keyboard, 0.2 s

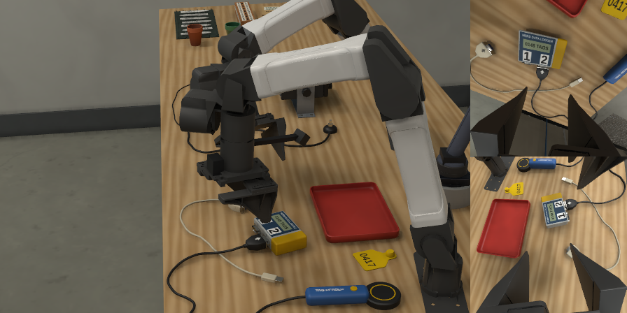R 38 710 1324, 23 79 -56, -93 0 -38, 75. L 20 709 1146, -6 100 -2, 38 0 -92, 75. Camera 813, -1 47 88, 100 3 0

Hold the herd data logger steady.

esc
